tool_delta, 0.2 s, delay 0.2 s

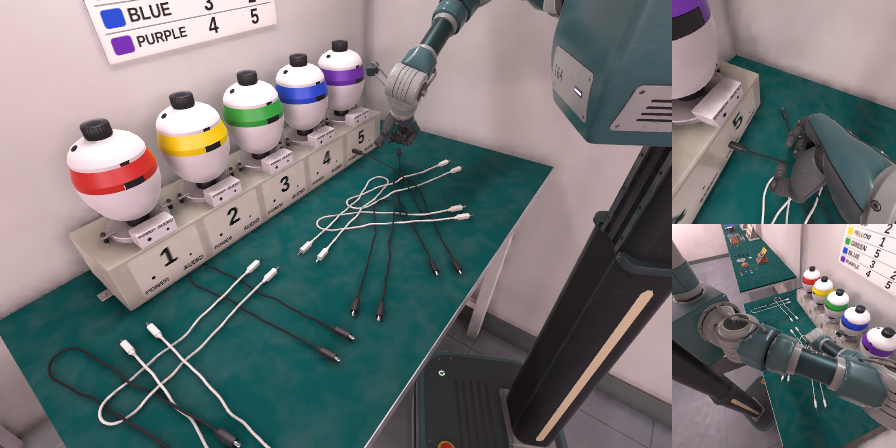R 113 451 894, -42 90 10, 63 21 74, 15, tips 17 26 107, 17 68 108, 7 44 74, -10 41 65, -21 39 59. Base. Camera 538, -2 62 78, 100 3 0

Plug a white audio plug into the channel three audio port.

R500501501500500500500t499499500i500500500m500500500r500499501l500500500 B502505496
